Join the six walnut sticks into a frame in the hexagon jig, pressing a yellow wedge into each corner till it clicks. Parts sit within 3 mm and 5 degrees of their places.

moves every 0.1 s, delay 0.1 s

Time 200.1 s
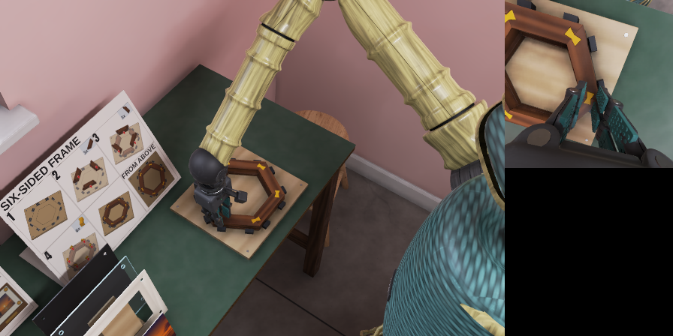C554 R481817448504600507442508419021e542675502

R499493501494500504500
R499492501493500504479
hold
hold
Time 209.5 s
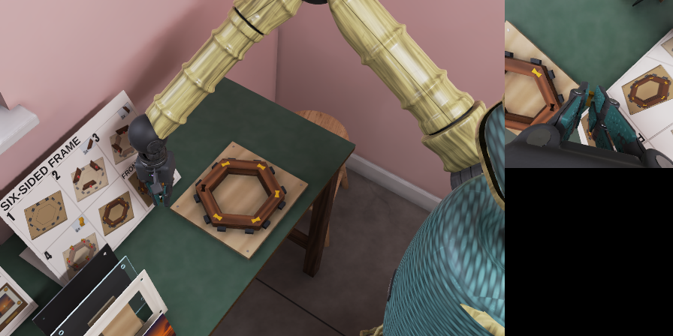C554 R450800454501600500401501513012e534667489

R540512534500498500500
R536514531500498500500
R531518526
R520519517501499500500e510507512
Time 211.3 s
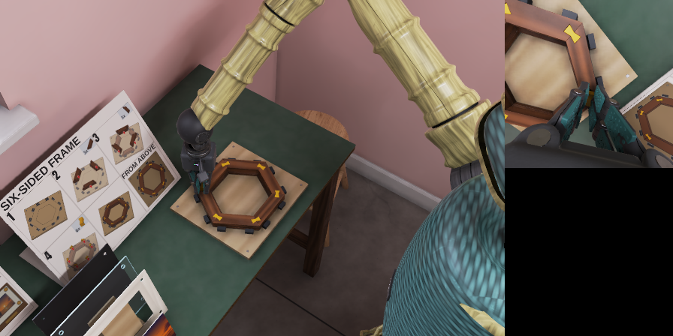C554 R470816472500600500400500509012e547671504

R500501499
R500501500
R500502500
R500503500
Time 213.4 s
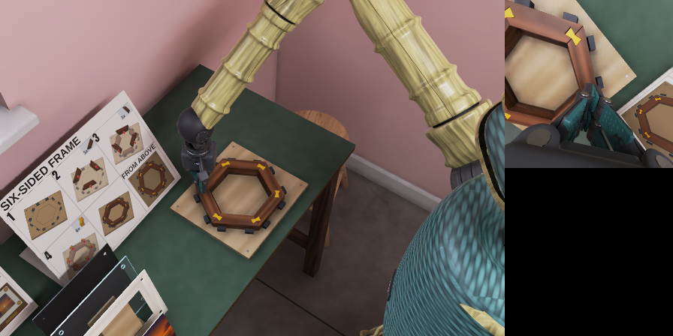C554 R470815471500600500400500510000e547670504

R500505500
R500510500
R500512499
R500510499
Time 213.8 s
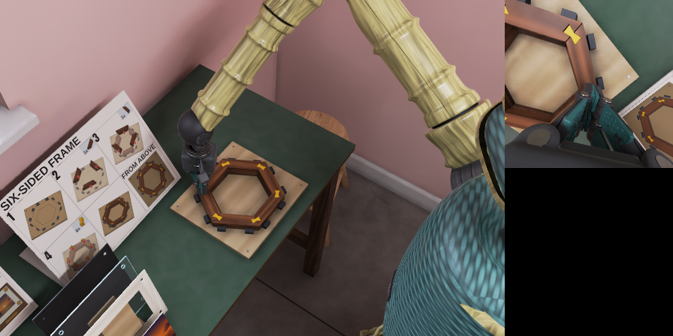C554 R470817471500600500400500510000e546671503

R500509499
R500512500e496508502
Re496508502
hold
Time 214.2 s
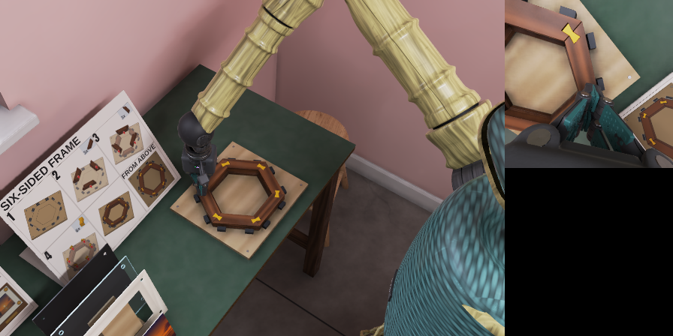C554 R470818471500600500400500510000e545672503

R500512499
hold
R500512500
hold
R500510500500500500540
R500501500500500500540
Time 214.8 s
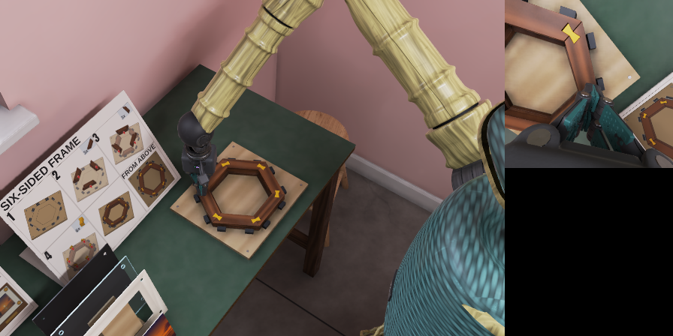C554 R470818471500600500400500510000e545672504

R502489499500500500540
R503471499500500500540e517485503
R506453498500500500540e526476504
R513448496500500500540e532471504
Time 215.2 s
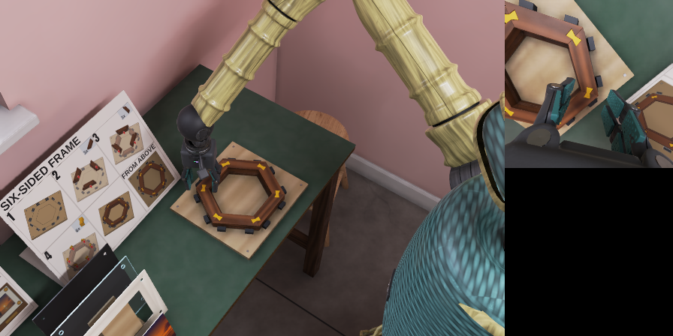C554 R471810471500600500400500510070e549669504

R519450493500500500530e534471503
R524456492
R527462492
R522473493
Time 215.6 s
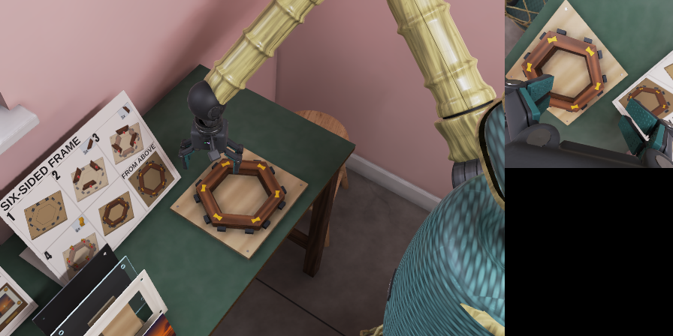C554 R480789469499600500400499510112e564656505

R515483495
R507492498
hold
hold
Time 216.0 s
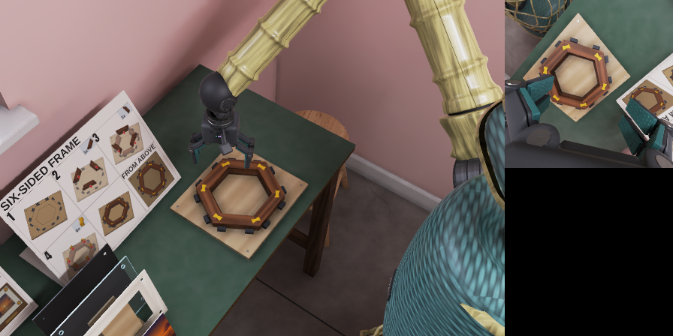C554 R485783467499600500400499510112e572651505

hold
hold
hold
hold
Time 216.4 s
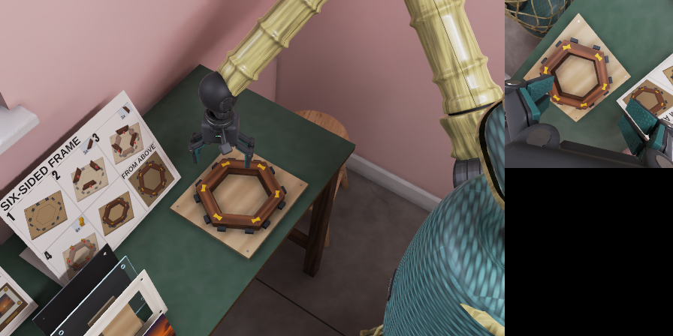C554 R485783467500600500400500510112e572651505

hold
hold
hold
hold
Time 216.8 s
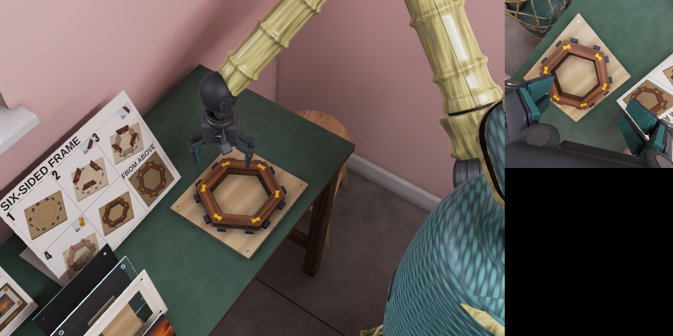C554 R485783467500600500400500510112e572651505

done
